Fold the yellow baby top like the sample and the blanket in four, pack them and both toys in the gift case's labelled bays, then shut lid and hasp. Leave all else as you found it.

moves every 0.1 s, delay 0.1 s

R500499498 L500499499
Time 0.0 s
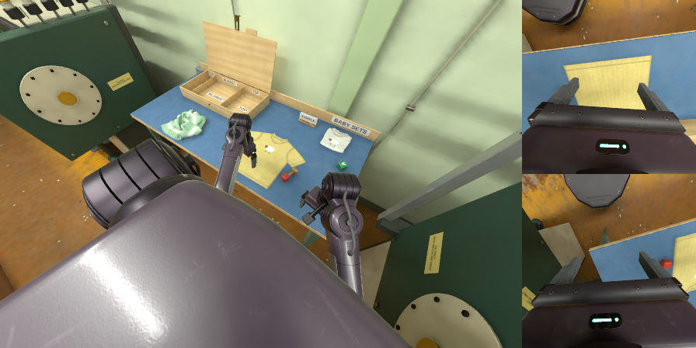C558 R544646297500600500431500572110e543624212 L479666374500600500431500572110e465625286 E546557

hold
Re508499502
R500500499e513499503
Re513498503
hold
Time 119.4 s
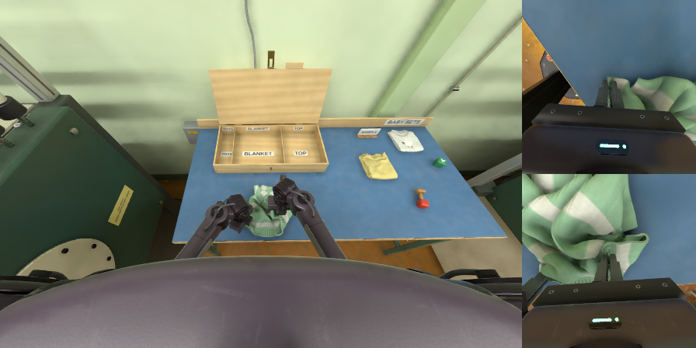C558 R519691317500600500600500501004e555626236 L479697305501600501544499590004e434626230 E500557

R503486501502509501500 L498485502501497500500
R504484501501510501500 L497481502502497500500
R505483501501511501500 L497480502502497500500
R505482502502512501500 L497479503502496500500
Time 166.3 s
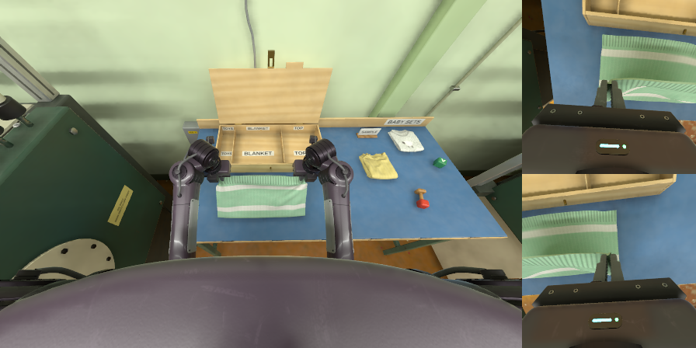C558 R540655341499598519600501500006e547625248 L457655341500598519600500501007e450625248 E500557

R500515521498500500500 L500515521498500500500
R500517519497500500500 L500517519497500500500
R500519516497500500500 L500519517497500500500
R500521513497500500500 L500521516497500500500
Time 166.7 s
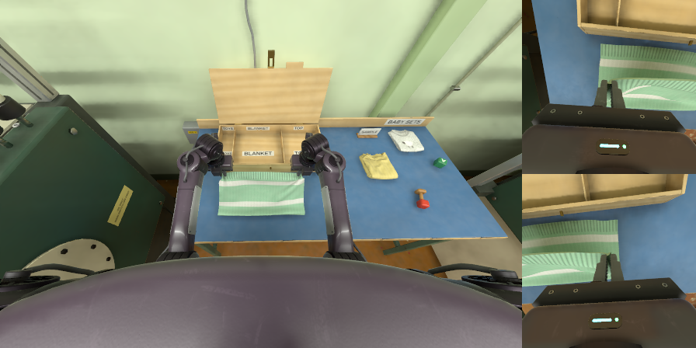C558 R540663351499599514600501500006e551623257 L457662350499599514600500501007e446622257 E500557

R500522512497500500500 L500522515497500500500
R499522512497500500500 L499522515497500500500
R499522512497500500500 L500522515497500500500
R501521511497500500500 L500521513497500500500
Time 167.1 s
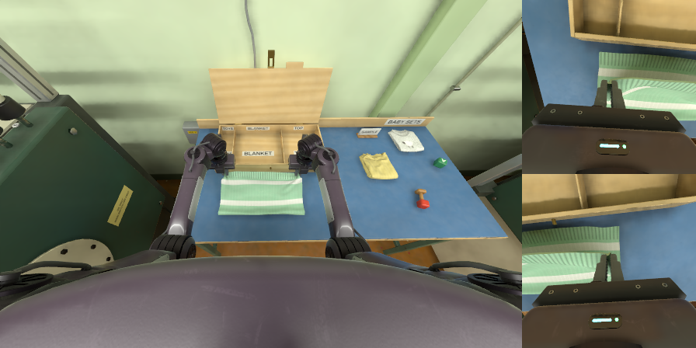C558 R540673357499600509600500500006e554620265 L457673357499600509600501501007e442619266 E500557

R501518507498500500500 L500518509498500500500
R500515504498500500500 L500515505499500499500
R500514503 L500514503499500499500
R500514503499500500500 L500514503499500500500
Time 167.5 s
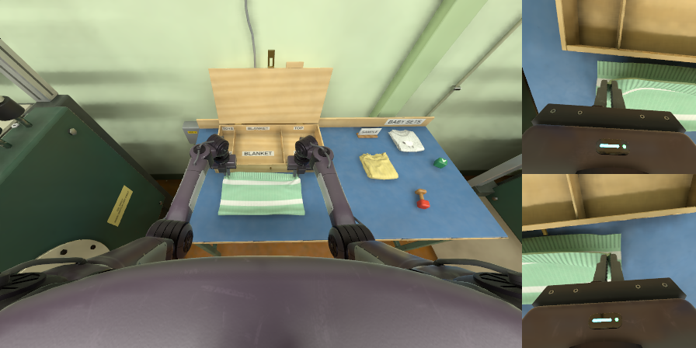C558 R540681360500600504600500500006e555617270 L457681361500600505600500501007e441616272 E500557

R500515504499500500500 L500514504499500500500
R500516504498500500500 L500516504498500500500
R500515504 L500515504498500500500
R500514504499500500500 L500514503499500500500
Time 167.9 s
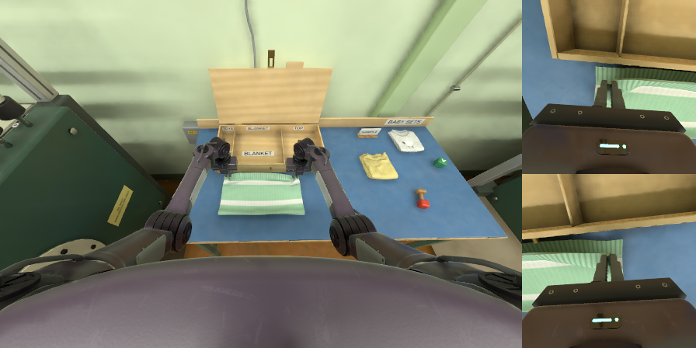C558 R540688362500600502600500500006e556613276 L457688364500600502600500501007e440612278 E500557

R500514503498500500500 L501515503499500500500
R500512502 L501512502499500500500
R499506500 L500505501
hold
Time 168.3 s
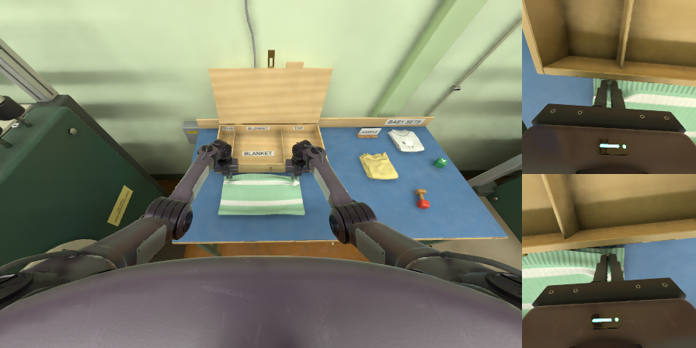C558 R540695364500600500600500500006e556610280 L457695365500600500600500501007e441608283 E500557

hold
L500498497
hold
R500495498 L500495497
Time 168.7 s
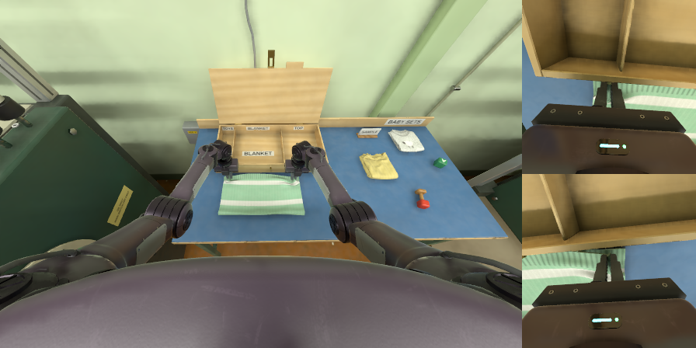C558 R540695364500600500600500500006e556610280 L457695365500600501600500501007e441608283 E500557

R500484496502499500500 L500484494501500500500
R500475493503499500500 L500475490503500500500
R500471491503500500500 L500471487503501500500
R500471492503500500500e496509485 L500471487503501500500
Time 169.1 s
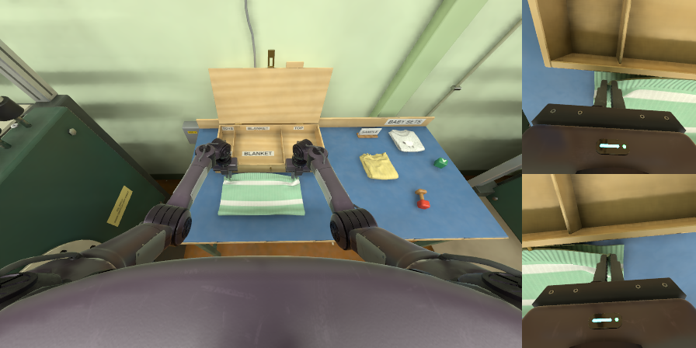C558 R540687362500600503600500501006e556615273 L457687363500600503600500501007e440614274 E500557

R500472493503499500500 L500472490503500500500
R500472490503500500500 L500472488502500500500
R501469482504500499500 L501469481503500500500
R500467475504500499500 L500467474504500500500
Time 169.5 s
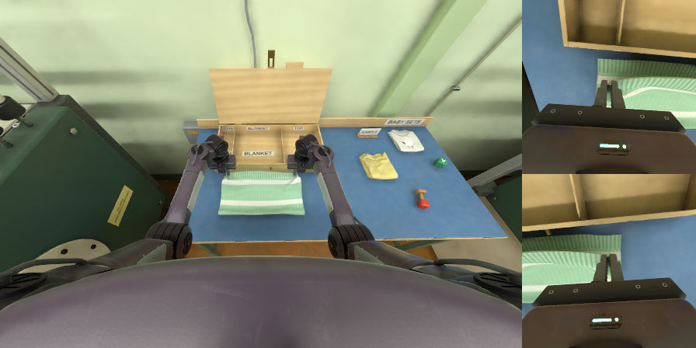C558 R540675358500600508600500501006e554620264 L457675358500600508600500501007e443619265 E500557

R500465471504500500500 L500465471504500500500
R500465471504500500500 L500465471504500500500e517508472
R500466473504500500500 L500466473504500500500
R500470473504500500500 L500470472504500500500
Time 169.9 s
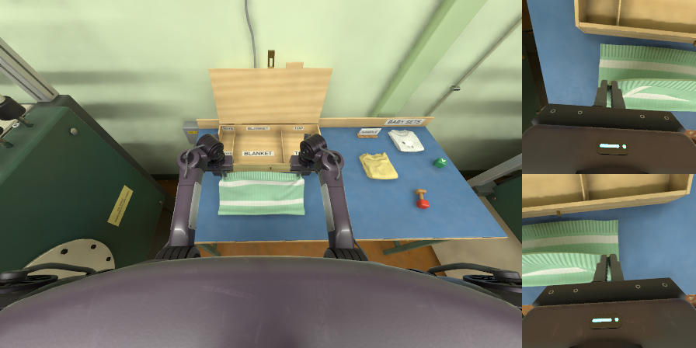C558 R540660347500599515600500501006e548624252 L457660346500599515600500501007e450624252 E500557

R500479470503500500500 L500479470503500500500
R500485466502500500500 L500485466503500500500e505504469
R499487465502500500500 L500487465503500500500e501503466
R500487465503500500500e497501467 L500487465503500500500e500501467
